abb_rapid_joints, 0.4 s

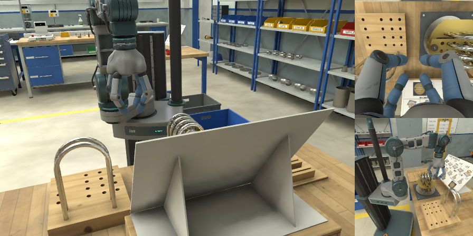R joints 25 -48 -7 101 -4 85 -40, 479 48 295, 0 1 -100, 40 92 0, 42, tips 0 -31 157, 30 0 157, 0 30 158, -30 0 157. Torso joints 579. Base. Camera 1240 204 561, -93 -3 -37, -2 100 -2
MoveAbsJ [25.4,-47.9,-6.5,101.1,-4.5,85.5,-39.6], vmax, fine, tool0;
g_MoveTo 42.0;
Set_thumb [0.0,-30.5,157.0];
Set_index [30.4,0.0,157.1];
Set_middle [0.0,30.5,157.8];
Set_ring [-30.4,0.0,157.5];
Set_torso [578.7];
Set_base [0.0,0.0,0.0];

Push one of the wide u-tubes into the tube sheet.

MoveAbsJ [31.3,-38.4,6.7,86.3,-1.7,86.7,-57.7], vmax, fine, tool0;
Set_thumb [0.0,-30.6,157.0];
Set_index [30.5,0.0,157.0];
Set_middle [0.0,30.4,157.8];
Set_ring [-30.3,0.0,157.5];
